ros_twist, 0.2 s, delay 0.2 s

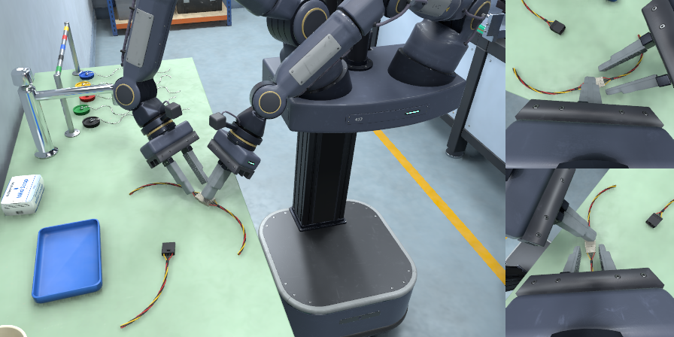R 264 -482 33, 54 42 -74, 62 -79 0, 34. L 294 -459 27, 20 -60 -78, -95 -31 0, 0. Camera 1034 -554 641, -78 20 -60, 25 97 0

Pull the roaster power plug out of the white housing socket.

right_twist: {linear: {x: 0.010, y: 0.004, z: -0.020}, angular: {x: 0.00, y: 0.00, z: 0.00}}
right_gripper: {position: 0.034}
left_twist: {linear: {x: -0.005, y: 0.008, z: -0.046}, angular: {x: 0.00, y: 0.00, z: 0.00}}
left_gripper: {position: 0.000}
